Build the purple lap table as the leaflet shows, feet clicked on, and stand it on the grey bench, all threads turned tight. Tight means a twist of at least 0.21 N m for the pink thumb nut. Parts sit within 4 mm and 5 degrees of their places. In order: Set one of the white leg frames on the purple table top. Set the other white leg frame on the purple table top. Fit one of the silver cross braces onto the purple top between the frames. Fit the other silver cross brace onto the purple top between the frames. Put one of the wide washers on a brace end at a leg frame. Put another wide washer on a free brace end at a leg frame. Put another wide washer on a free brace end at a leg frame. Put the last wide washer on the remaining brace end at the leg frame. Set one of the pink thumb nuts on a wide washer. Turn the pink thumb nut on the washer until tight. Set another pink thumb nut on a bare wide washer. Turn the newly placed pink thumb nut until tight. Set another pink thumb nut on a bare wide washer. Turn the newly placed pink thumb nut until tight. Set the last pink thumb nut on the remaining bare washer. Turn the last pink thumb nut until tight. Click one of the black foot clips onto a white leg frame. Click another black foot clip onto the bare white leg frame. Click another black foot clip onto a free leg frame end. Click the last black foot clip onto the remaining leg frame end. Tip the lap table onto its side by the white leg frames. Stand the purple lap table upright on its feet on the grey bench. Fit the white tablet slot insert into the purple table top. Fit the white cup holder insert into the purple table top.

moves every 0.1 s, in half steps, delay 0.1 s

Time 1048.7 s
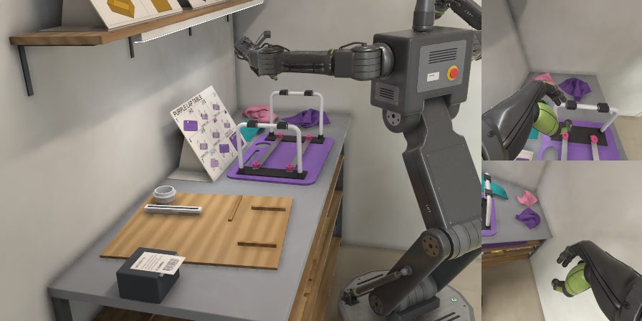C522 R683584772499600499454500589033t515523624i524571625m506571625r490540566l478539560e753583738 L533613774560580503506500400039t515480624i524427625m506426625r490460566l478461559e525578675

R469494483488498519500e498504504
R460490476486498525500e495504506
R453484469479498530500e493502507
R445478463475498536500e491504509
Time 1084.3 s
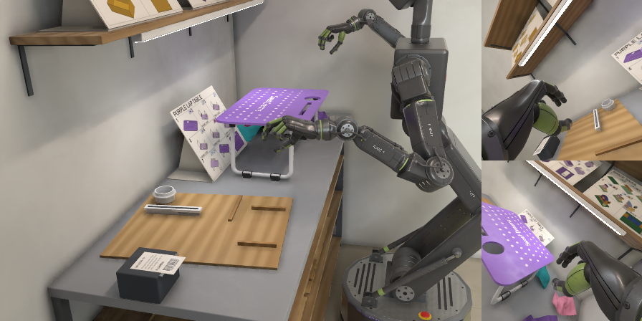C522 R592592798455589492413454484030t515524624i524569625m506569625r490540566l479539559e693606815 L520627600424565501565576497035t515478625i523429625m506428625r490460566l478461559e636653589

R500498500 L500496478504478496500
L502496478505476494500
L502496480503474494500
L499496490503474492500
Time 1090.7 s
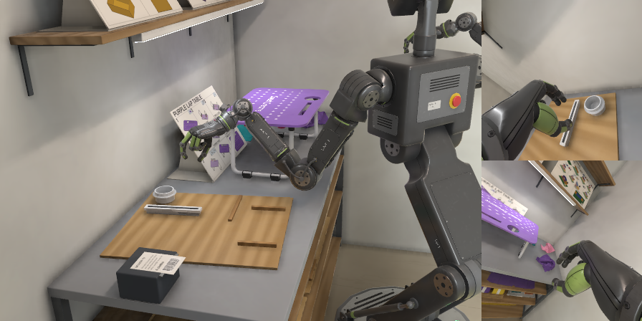C522 R668592749462589526426454549030t515524624i524569625m506569625r490540566l479539559e753605690 L455647628467593485583536541038t515479625i523427625m506426625r490460566l478461559e545658620

L477522472507466487500
L477522472509464489500
L477520472509464489500
L477520472509466491500
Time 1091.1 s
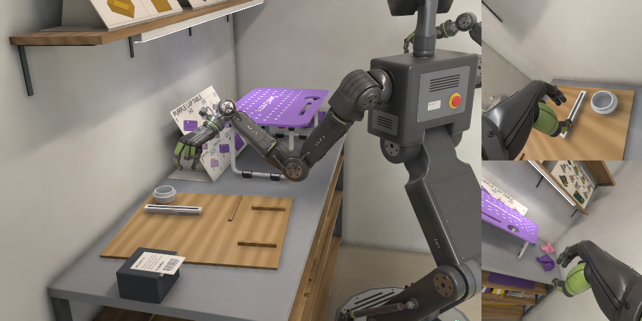C522 R668592749462589526426454549030t515524624i524569625m506569625r490540566l479539559e753605690 L451653622481597483572526565038t515479625i523427625m506426625r490460566l478461559e538652625

L477522472511466491500
L477522470511466491500
L477522470513468491500
L477522470513466493500
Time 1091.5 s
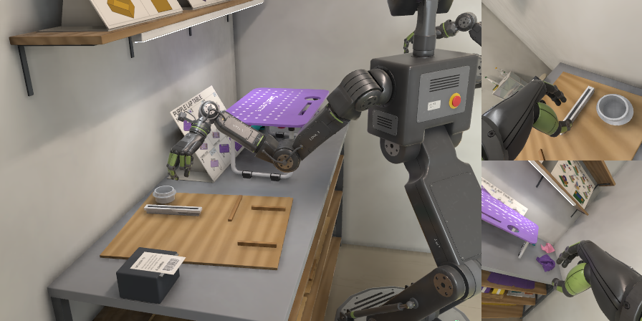C522 R668592749462589526426454549030t515524624i524569625m506569625r490540566l479539559e753605690 L446658616492599488554515583038t515479625i523427625m506426625r490460566l478461559e530644628

L479524470513466493500
L481526470513468495500
L481528472512470497500
L482530474510474497500
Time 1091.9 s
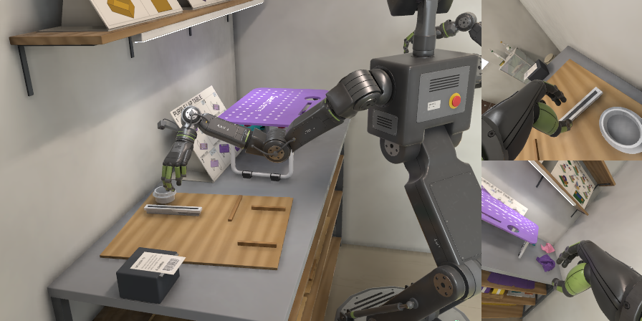C522 R668592749462589526426454549030t515524624i524569625m506569625r490540566l479539559e753605690 L441664610499600496532504595038t515479625i523427625m506426625r490460566l478461559e523635627

L490530481508482499500
L495528489506488499500
L498520496502494500500
L500510498
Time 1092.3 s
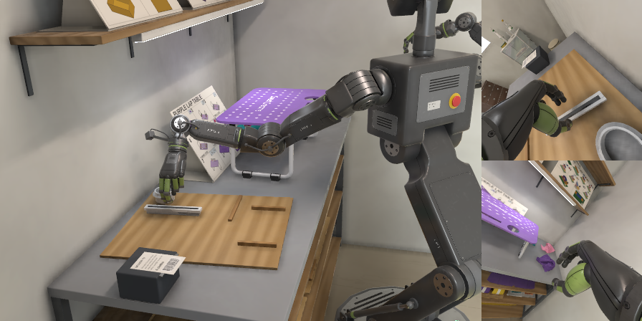C522 R668592749462589526426454549030t515524624i524569625m506569625r490540566l479539559e753605690 L439671607501600502519498598038t515479625i523427625m506426625r490460566l478461559e520632626

L502504498
hold
hold
hold
hold
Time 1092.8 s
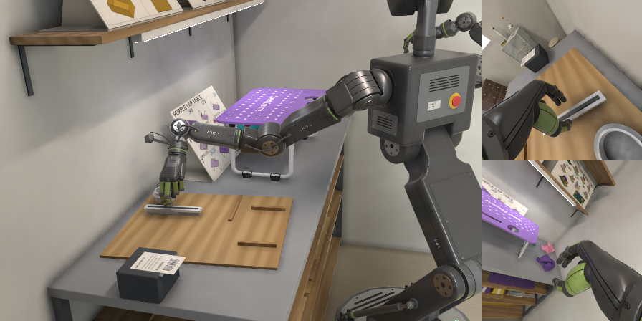C522 R668592749462589526426454549030t515524624i524569625m506569625r490540566l479539559e753605690 L439672607500600501519499598038t515479625i523427625m506426625r490460566l478461559e520632625

hold
L502496500
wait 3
L504512500
L506526501
L504528500
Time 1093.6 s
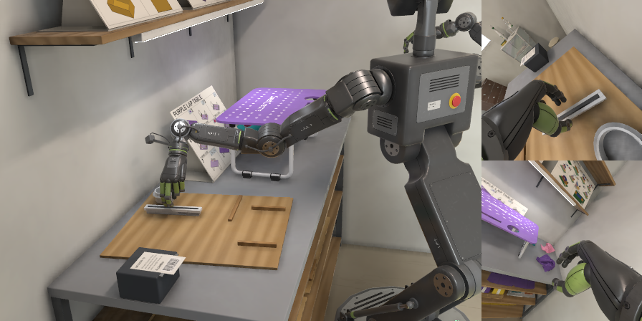C522 R668592749462589526426454549030t515524624i524569625m506569625r490540566l479539559e753605690 L440675607500600501519499598038t515479625i523427625m506426625r490460566l478461559e521633625

L500522500
L500516500
L500510498
hold
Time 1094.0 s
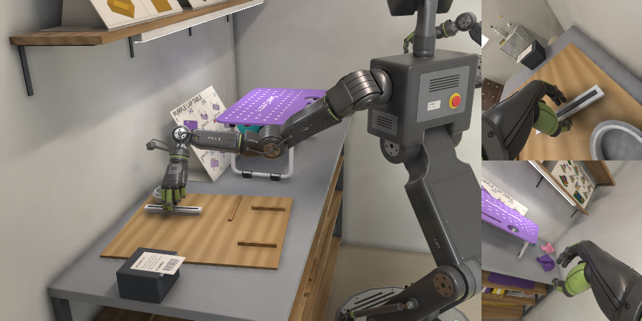C522 R668592749462589526426454549030t515524624i524569625m506569625r490540566l479539559e753605690 L440679608500600501519499598038t515479625i523427625m506426625r490460566l478461559e521634625

hold
hold
Lt500488500i500512500m500511500
hold
Lt500498500i500505500m500505501
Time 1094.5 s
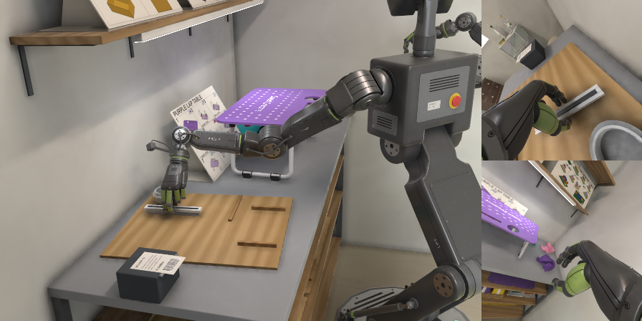C522 R668592749462589526426454549030t515524624i524569625m506569625r490540566l479539559e753605690 L440679607500600501519499598023t515473625i524435626m506434625r490460566l478461559e521634625

Lt501493498i500502499m500500499r500500499
Lt502485495i499505497m500503497r500500497l501499498
Lt502478493i499508497m500507496
Lt502482494i499509497m499508497r500500497l501499497
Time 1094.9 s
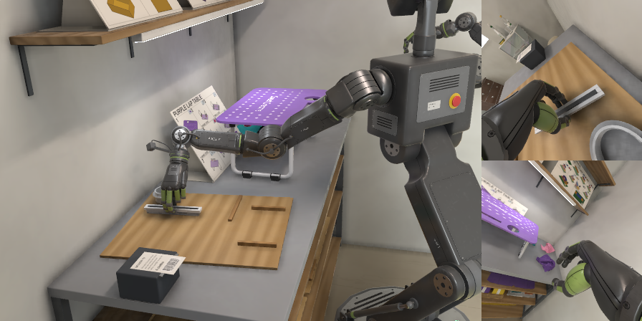C522 R668592749462589526426454549030t515524624i524569625m506569625r490540566l479539559e753605690 L440679607500600501519499598021t515470624i524434625m507433624r490460564l479461557e521634625

Li499510497m499509497r500500497
Lr500500497l500500498
Lr500500497l500500498
hold
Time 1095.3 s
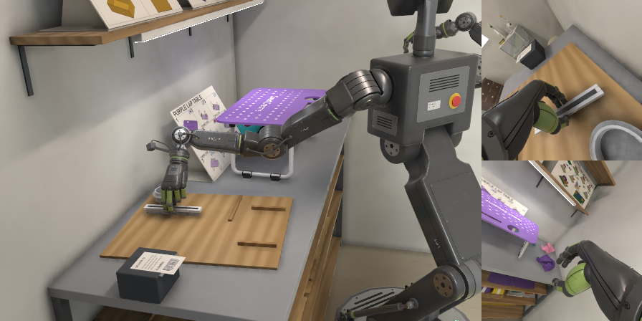C522 R668592749462589526426454549030t515524624i524569625m506569625r490540566l479539559e753605690 L440679607500600501519499598021t515470624i524434625m506434624r490460561l479460555e521634625

L502490500r500500497l500499498
L502474500
L504458500500504498500
L508448501500512498500t501483495r499499498l500499498
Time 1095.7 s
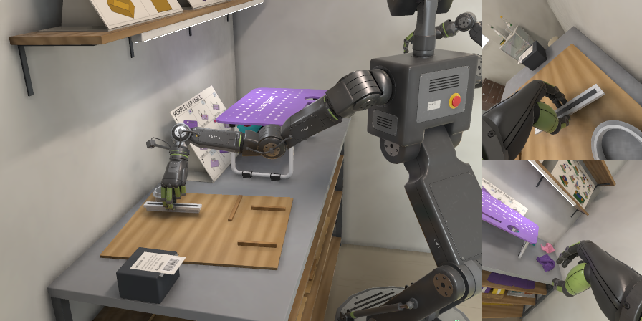C522 R668592749462589526426454549030t515524624i524569625m506569625r490540566l479539559e753605690 L440675608501600501520498598021t515470624i524434625m506434624r491460558l479459553e521634625

L514448501500522500500
L518452502500528500500
L520456504500532500500m500508498r500498499
L522460506500536500500
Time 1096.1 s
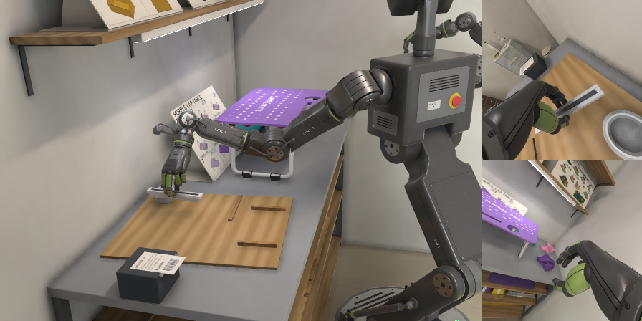C522 R668592749462589526426454549030t515524624i524569625m506569625r490540566l479539559e753605690 L443664608501600501540498592021t515470624i524435625m506434624r490459556l478458551e525639626

L524462504500538502500
L524464504500538502500e522530484
L524466504498538502500
L524468504498538504500
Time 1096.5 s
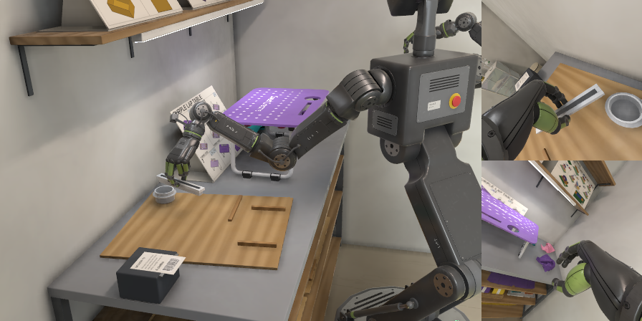C522 R668592749462589526426454549030t515524624i524569625m506569625r490540566l479539559e753605690 L448656609500600501565500576021t515470624i524435625m506434625r490458556l478458551e530646623

L522468506498538504500
L522468506498536504500
L524468506498536504500
L524468506498538504500
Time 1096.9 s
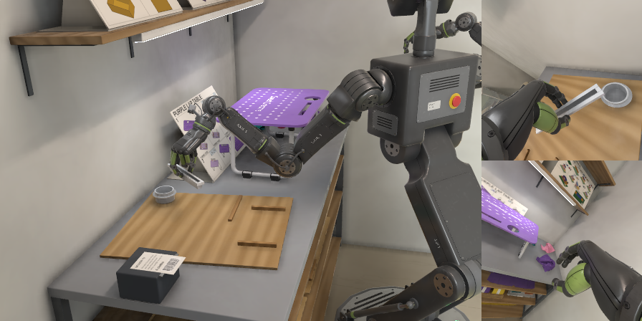C522 R668592749462589526426454549030t515524624i524569625m506569625r490540566l479539559e753605690 L453649611496600499584504555021t515470624i524435625m506434625r490458556l478458551e534650621

L524470506498538504500
L524470506497536506500
L526470506495536506500
L525472508495536506500
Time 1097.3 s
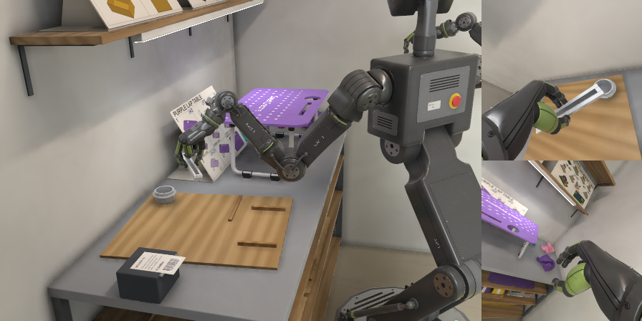C522 R668592749462589526426454549030t515524624i524569625m506569625r490540566l479539559e753605690 L458643612491600499595509528021t515470624i524435625m506434625r490458556l478458551e536652617

L525472508495536508500
L525472508495536508500
L525474510493536505500
L525474510493536505500
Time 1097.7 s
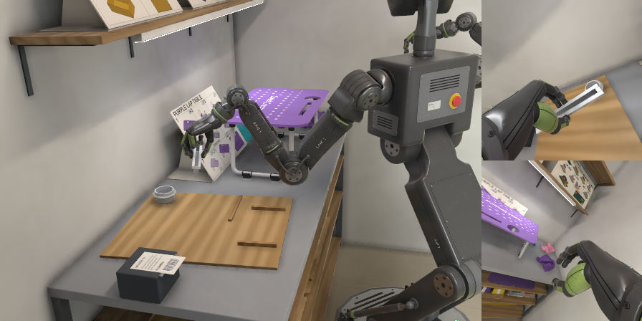C522 R668592749462589526426454549030t515524624i524569625m506569625r490540566l479539559e753605690 L464637615485599497599515500021t515470624i524435625m506434625r490458556l478458551e537653614

L525474512493536505500
L527476513493536505500
L527476513491536507500
L527476515491536507500
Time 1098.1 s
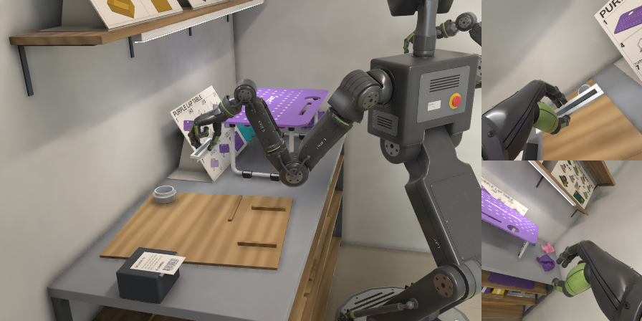C522 R668592749462589526426454549030t515524624i524569625m506569625r490540566l479539559e753605690 L469632618479598496594519472021t515470624i524435625m506434625r490458556l478458551e536653611

L527478517491536505500
L529480517492536503500
L528480519490536503500e490492481
L528480521489536505500e488490453
